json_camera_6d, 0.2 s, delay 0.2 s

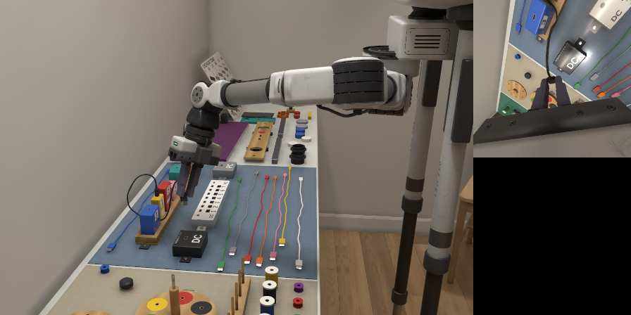R -119 78 1131, -25 96 14, 77 12 62, 14. Base. Camera 1381, -2 -94 -34
{"arm": {"position": [-0.119, 0.078, 1.131], "rotation": [-0.581, -0.264, 0.770, 0.773, 0.116, 0.623], "gripper": 0.014}, "base": [0.000, 0.000, 0.000]}

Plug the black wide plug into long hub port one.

{"arm": {"position": [-0.101, 0.055, 1.204], "rotation": [-0.721, -0.501, 0.479, 0.556, -0.006, 0.831], "gripper": 0.000}, "base": [0.000, 0.000, 0.000]}
